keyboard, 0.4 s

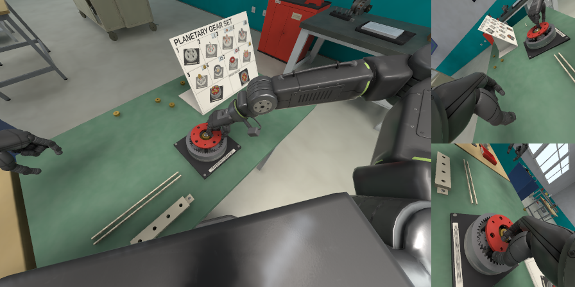R 6 400 292, -4 100 5, -99 -4 10, 14, tips 13 21 105, 13 57 105, 6 38 52, -9 36 47, -18 35 43. L -397 305 150, 0 100 0, -38 0 -92, 25, tips 13 -13 105, 13 -66 105, 6 -37 63, -9 -34 55, -18 -32 50. Base. Head -13 57. Camera 485, 0 84 54, 100 0 0

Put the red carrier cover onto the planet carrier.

R> f2 x14 L> x1
